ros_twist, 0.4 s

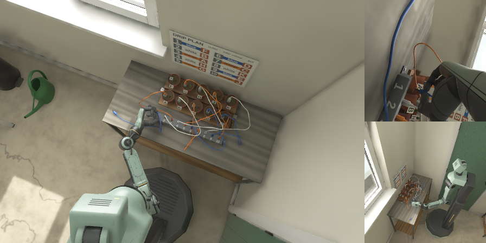R 542 135 83, 64 -71 -30, 75 66 6, 0, tips 23 44 128, 25 69 130, 8 54 76, -14 52 67. Base. Camera 212 -150 1519, 23 10 -97, 38 -93 0

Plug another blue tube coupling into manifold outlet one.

twist: {linear: {x: 0.007, y: -0.001, z: -0.002}, angular: {x: 0.00, y: 0.00, z: 0.00}}
gripper: {position: 0.000}
thumb: {thumb_x: 0.000, thumb_y: -0.014, thumb_z: 0.008}
index: {index_x: -0.002, index_y: 0.015, index_z: 0.008}
middle: {middle_x: 0.000, middle_y: 0.000, middle_z: -0.003}
ring: {ring_x: 0.000, ring_y: 0.000, ring_z: 0.000}
cmd_vel: {linear: {x: 0.000, y: 0.000}, angular: {z: 0.000}}
